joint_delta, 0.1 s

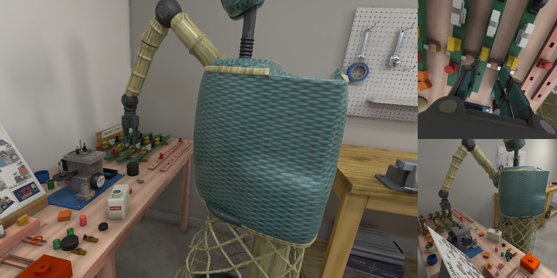R joints 137 -8 -2 109 14 -28 69, 708 -186 115, 1 0 -100, -98 -21 -1, 40. Torso joints 652. Base. Camera -151 749 529, 36 -88 -29, -91 -40 7

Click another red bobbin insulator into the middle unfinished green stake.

R524522492565495537477500 B500500500
